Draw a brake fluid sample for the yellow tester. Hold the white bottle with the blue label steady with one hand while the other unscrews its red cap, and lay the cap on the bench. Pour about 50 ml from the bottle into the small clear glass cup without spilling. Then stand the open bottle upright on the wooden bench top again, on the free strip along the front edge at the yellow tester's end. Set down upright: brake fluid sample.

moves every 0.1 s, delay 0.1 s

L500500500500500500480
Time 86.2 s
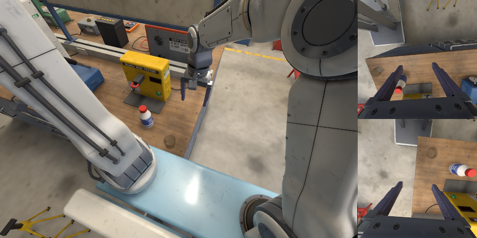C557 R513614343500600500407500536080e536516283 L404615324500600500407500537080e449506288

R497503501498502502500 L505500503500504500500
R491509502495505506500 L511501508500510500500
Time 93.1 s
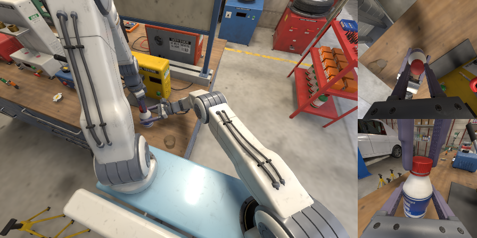C557 R444663358405526486485500599064e523593320 L452646359500600500427500568036e457519323

L500499500500428499500
L500499500500428499500
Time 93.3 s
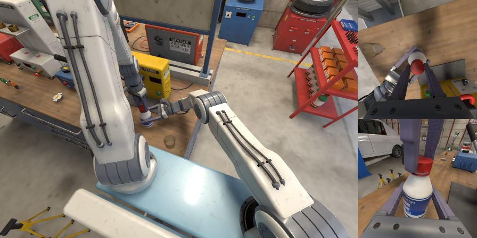C557 R444663358405526486485500599064e523593320 L452646359500600500406500533036e457518323

L500499500500428499500
L501499500499428499500
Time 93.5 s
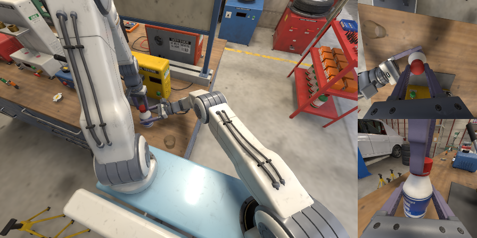C557 R444663358405526486485500599064e523593320 L452646359500600500400500493036e457518323

L501499500499428499500
L501499500500428499500
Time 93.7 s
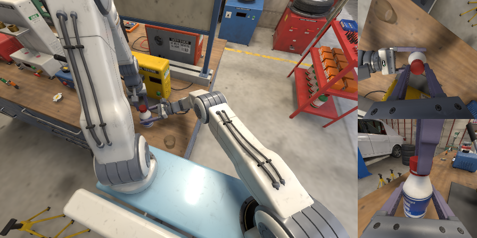C557 R444663358405526486485500599064e523593320 L452646359500600500411500454036e457518323

L501499500500428499500
L500499500500428499500
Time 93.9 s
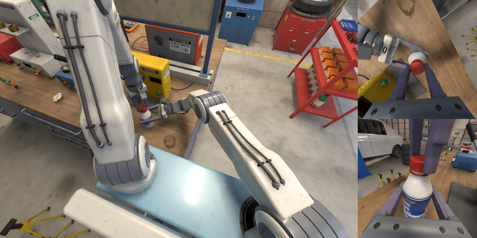C557 R445663358405526486485500599064e523593320 L452646359500600500437500422036e458518323

L500499500500428499500
L500499500500428499500
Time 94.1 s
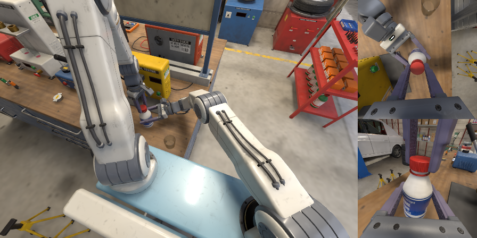C557 R445663358405526486485500599064e523593320 L452646359500600500473500404036e458518323

L500499500500428499500
L501499500500428500500
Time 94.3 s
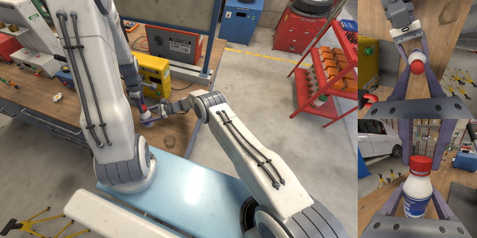C557 R444663358405526486485500599064e523593320 L452646359500600500513500401036e457518323

L501499500500428500500
L501499500500428500500
